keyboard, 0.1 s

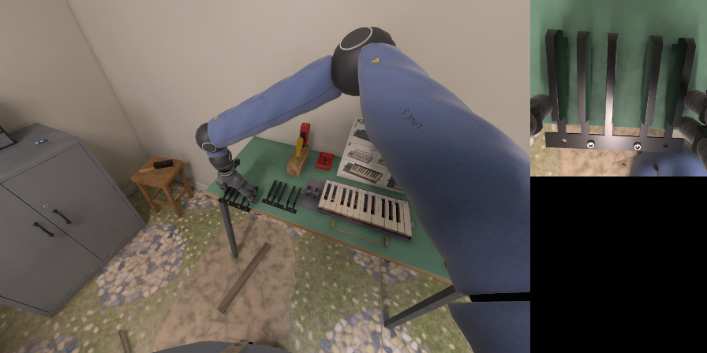R -126 671 599, 11 97 23, 91 -1 -41, 128, tips 0 -77 177, 15 73 178, -15 73 178. Base. Camera 704, 0 69 73, 100 1 0

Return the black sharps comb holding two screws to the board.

> r4 s2 x15
